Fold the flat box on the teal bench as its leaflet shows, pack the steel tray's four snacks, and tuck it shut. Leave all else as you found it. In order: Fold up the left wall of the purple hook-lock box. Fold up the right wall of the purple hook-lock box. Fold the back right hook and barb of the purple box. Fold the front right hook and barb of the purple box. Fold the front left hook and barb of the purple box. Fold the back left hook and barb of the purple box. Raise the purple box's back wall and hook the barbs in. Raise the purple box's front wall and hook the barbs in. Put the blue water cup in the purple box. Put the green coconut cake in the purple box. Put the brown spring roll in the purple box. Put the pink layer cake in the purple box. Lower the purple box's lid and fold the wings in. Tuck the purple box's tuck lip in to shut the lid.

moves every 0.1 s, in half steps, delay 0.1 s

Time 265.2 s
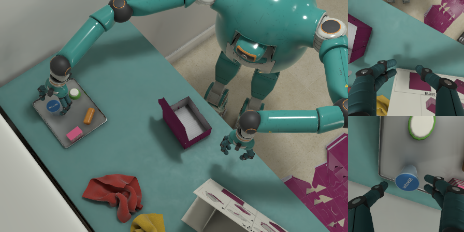C565 R399890444470594485585519452077t500452646i512546647m488547647e466825507 L571872387495600492587500451040t500529645i512472647m488472646e648805397

R497520501t500504500i500497500
R497508501t500502500i500498500
Rt500503500i500497500m500498500
Rt500499500i500499500m500499500
Rt500503500i500496500m500496500
Rt500505500i500495500m500495500
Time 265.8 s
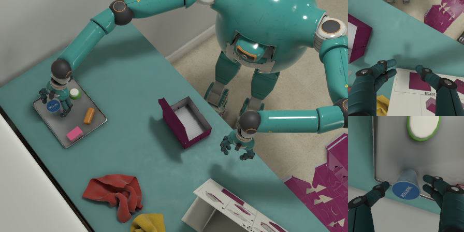C565 R399894444470594485585519452071t500456646i512543647m488544647e467827506 L571872387495600492587500451040t500529645i512472647m488472646e648805397

Ri500495500m500495500
Rt500505500i500495500m500495500
Rt500505500i500495500m500495500
Rt500505500i500495500m500495500
Rt500505500i500495500m500495500
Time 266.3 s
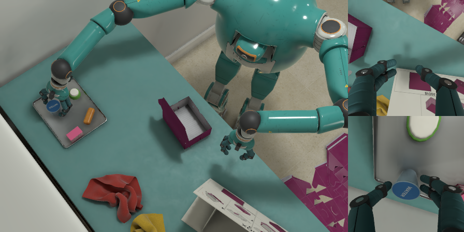C565 R399894444470594485585519452058t500462646i512537647m488537647e467827506 L571872387495600492587500451040t500529645i512472647m488472646e648805397

Rt500505500i500495500m500495500
Rt500505500i500495500m500495500
Rt500505500i500495500m500495500
Rt500502500i500499500m500498500
Rt500505499i500496499m500496499
Rt500509497i500494498m500494498
Ri500493498m500493498
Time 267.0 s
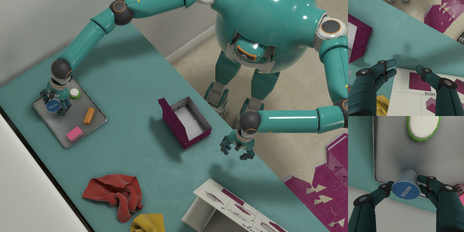C565 R399894444471594485585519452047t500468646i512531647m488532647e467827506 L571872387495600492587500451040t500529645i512472647m488472646e648805397

R500498500t500509498i500492499m500492499
R500488500m500492499
R500472500
R500448500
R502434501
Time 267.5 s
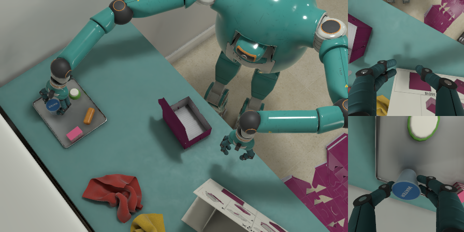C565 R399891444470594485585519452045t500469645i512530647m488531647e466826507 L571872387495600492587500451040t500529645i512472647m488472646e648805397

R502450501
R500480500
R498494499
hold
hold
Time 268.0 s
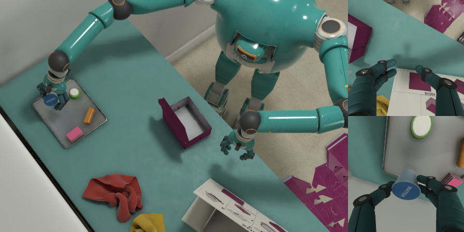C565 R399882444471594485585519452045t500469645i512530647m488531647e466822508 L571872387495600492587500451040t500529645i512472647m488472646e648805397

hold
R532494508500498500500
R564488517
R582484525502498501500
R596482525502496501500e494458572
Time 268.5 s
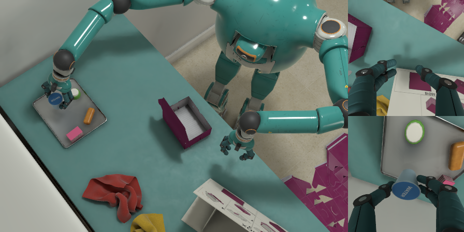C565 R405880446470594485586519452045t500469645i512530647m488531647e464819516 L571872387495600492587500451040t500529645i512472647m488472646e648805397

R606482527502496501500e499456568
R611484527502496501500e503460557
R611484527502496501500
R612484525503496499500
R613490523503496499500
